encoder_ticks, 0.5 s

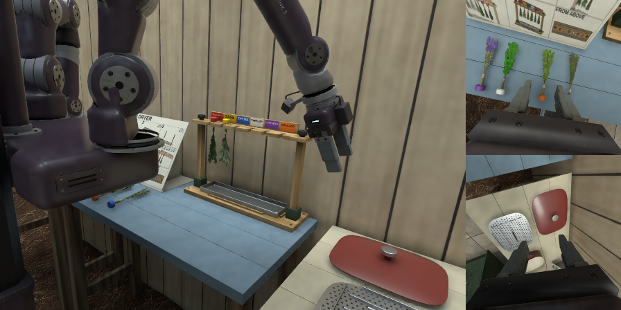R joints 45 3 36 103 0 12 48, 363 -490 1121, 31 -31 -90, 95 0 32, 60. L joints 44 10 60 121 -29 -33 167, 278 315 957, 41 2 -91, 6 -100 0, 48. Torso joints 831. Base. Camera -255 -653 1277, 78 56 -26, 59 -80 5
2561,2087,2454,3220,2049,2187,2593,60,2546,2159,2732,3423,1715,1668,3953,48,831,0,0,2048

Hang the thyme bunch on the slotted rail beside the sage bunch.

2553,2082,2454,3224,2028,2187,2619,60,2552,2168,2727,3415,1705,1672,3959,48,831,-49,-104,2050
